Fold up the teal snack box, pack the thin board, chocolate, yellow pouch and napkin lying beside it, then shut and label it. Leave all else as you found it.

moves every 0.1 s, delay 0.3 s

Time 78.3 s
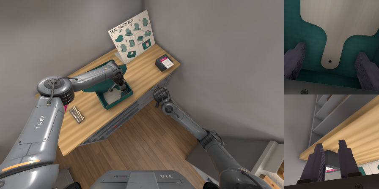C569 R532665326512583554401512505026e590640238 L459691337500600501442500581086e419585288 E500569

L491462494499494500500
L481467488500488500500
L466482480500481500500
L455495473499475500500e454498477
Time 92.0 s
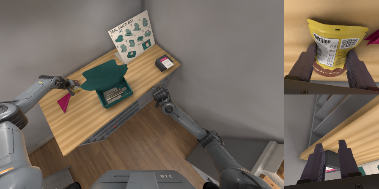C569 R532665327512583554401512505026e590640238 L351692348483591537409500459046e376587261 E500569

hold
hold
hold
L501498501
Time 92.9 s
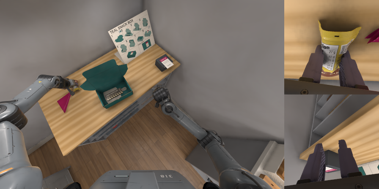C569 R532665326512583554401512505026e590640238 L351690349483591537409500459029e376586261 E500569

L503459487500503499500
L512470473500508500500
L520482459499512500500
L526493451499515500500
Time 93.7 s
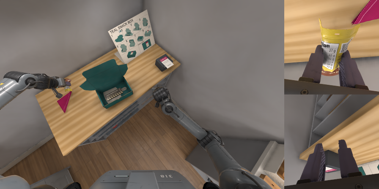C569 R532665327512583554401512505026e590640238 L357663336488591539404499472029e359570237 E500569

L536502452499520500500
L545502461499523499500
L553502474500526499500
L558501492500527499500
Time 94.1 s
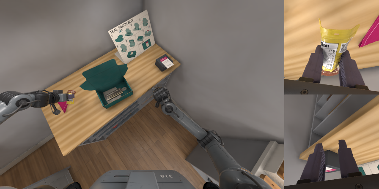C569 R532665327512583554401512505026e590640238 L371664312499591541400499499029e354569215 E500569

L559501508500527500500
L558500519500526500500
L556500524499523499500e508501555
L552500527499519500500
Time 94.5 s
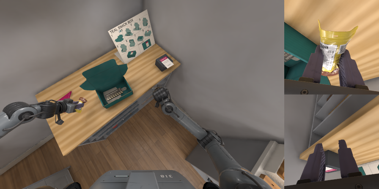C569 R532665326512583554401512505026e590640238 L391664297514591539406500535029e354569210 E500569

L548499530500515500500
L546501531500512500500
L544500534500509500500
L543501535500508500500e530500550
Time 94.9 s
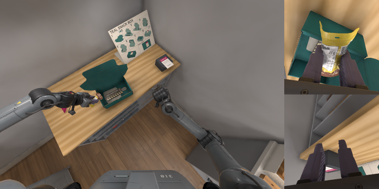C569 R532665327513583554401512505026e590640238 L420664308528591530428500569029e358570233 E500569

L543500535500508500500e533499547
L542500535500507500500e534501541
L539500532500506499500e534501536
L524500520501504499500e522501522
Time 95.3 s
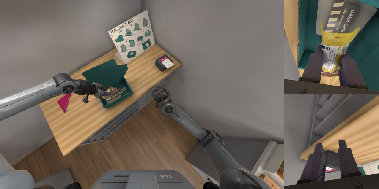C569 R532665327513583554401512505026e590640238 L440665322532591524440500580029e369571256 E500569

L507499507e507501507
Le499500499
L498500499500500500500
L500500500
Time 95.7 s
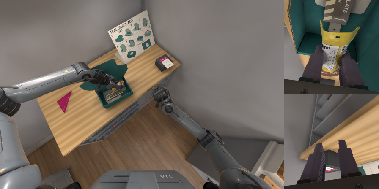C569 R532665327513583554401512505026e590640238 L455665334535591521448500585029e383571271 E500569

hold
hold
hold
hold
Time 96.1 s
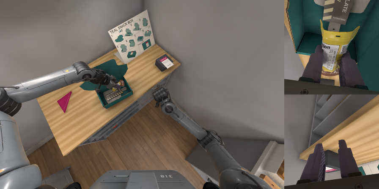C569 R532665327512583554401512505026e590640238 L456665335535591521448500585029e383571271 E500569

hold
hold
hold
hold
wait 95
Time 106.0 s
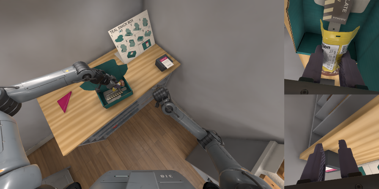C569 R532665327512583554401512505026e590640238 L456665335535591521448500585029e383571271 E500569

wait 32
L500518500
L500535500
L500541499
L500537500
L499531500
L500523500
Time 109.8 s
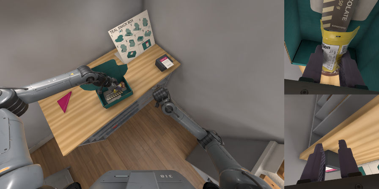C569 R532665327512583554401512505026e590640238 L456675335535591521448500585029e385575272 E500569

L500512500
L500503500
hold
hold
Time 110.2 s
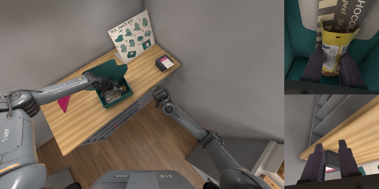C569 R532665327513583554401512505026e590640238 L456687335535591521448500585029e388583273 E500569

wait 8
L500500500500500500540
L500500500500500500540
L500500500500500500540
L500500500500500500540
L500500500500500500540
L500500500500500500532
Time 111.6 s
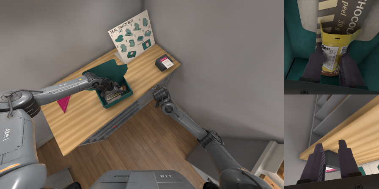C569 R532665327512583554401512505026e590640238 L456687335535591521448500585029e388584273 E500569

hold
hold
hold
hold
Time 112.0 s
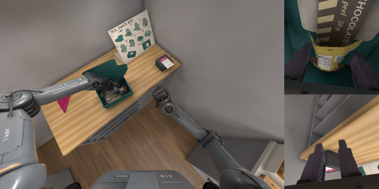C569 R532665327512583554401512505026e590640238 L456687335535591521448500585069e388584273 E500569

L500493500
L500476500e494484499
L499461500
L496456498
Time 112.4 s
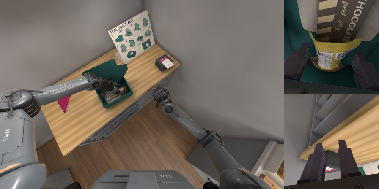C569 R532665327512583554401512505026e590640238 L456687335535591521448500585075e388584273 E500569

L489462491500498500500
L474476478499495500500
L461489467499494500500
L455497462499493500500e465492457
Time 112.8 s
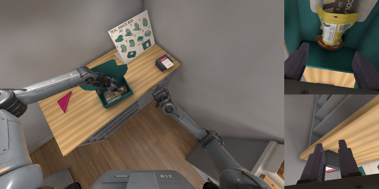C569 R532665327512583554401512505026e590640238 L455673335535591522448500585075e384576271 E500569

L454500461499492500500
L454500463500492500500
L452501464499490500500
L450501466499487500500
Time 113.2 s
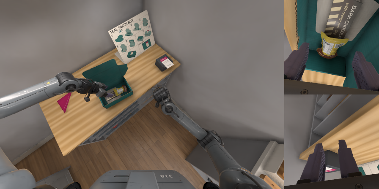C569 R532665326512583554401512505026e590640238 L439666322533591524440500580075e369571256 E500569

L448501469499485501500
L446501472499483501500
L445500476499481500500
L443500478499480500500
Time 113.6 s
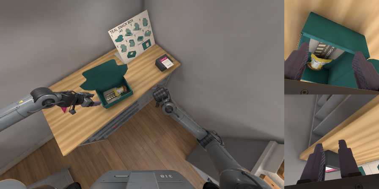C569 R532665327512583554401512505026e590640238 L415666304527592529426501567075e357570232 E500569

L441501482498478501500
L440502489498476501500e502500471
L440502499499475500500
L440503509499474500500
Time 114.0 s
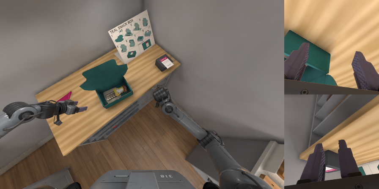C569 R532665327512583554401512505026e590640238 L389666294517592535409501542075e354569209 E500569

L441503517498473501500
L444503525498473501500
L449508526499475501500
L459519522499480501500
